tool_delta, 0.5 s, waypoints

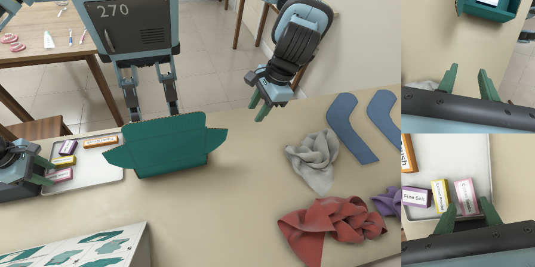R -447 585 271, 24 97 8, 32 0 -95, 47. L 170 434 404, -17 99 -2, -23 -2 97, 40. Base. Camera 627, 2 80 60, 100 -2 0

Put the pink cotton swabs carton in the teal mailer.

R496498519499500500494 L500500500 B500501500
